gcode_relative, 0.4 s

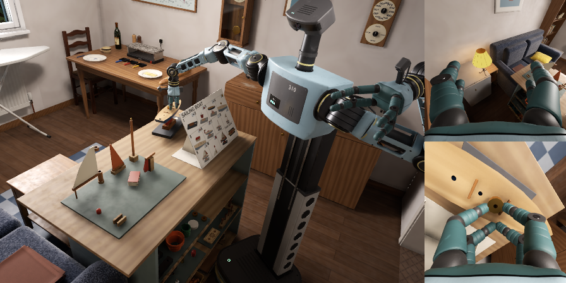R 269 -703 143, 0 0 -100, -26 -97 0, 18, tips 18 -17 130, 19 18 131, -19 7 127, -19 -5 127. L 305 407 646, 94 -10 -33, -9 -100 2, 112, tips 19 66 131, 19 -66 131, -19 -66 131, -19 66 131. Base. Camera 900 751 924, -45 -71 -54, -87 49 8

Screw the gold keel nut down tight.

T1 G91 G1 X13.0 Y9.9 Z-0.1 A0.0 B-0.1 C-48.3 S1.3
T1 M100 (thumb) -0.2 5.3 -3.4
T1 M100 (index) 0.0 -6.5 -5.0
T1 M100 (middle) 0.0 -6.6 -4.8
T1 M100 (ring) 0.0 6.9 -4.8
T2 G91 G1 X0.3 Y0.2 Z-0.1
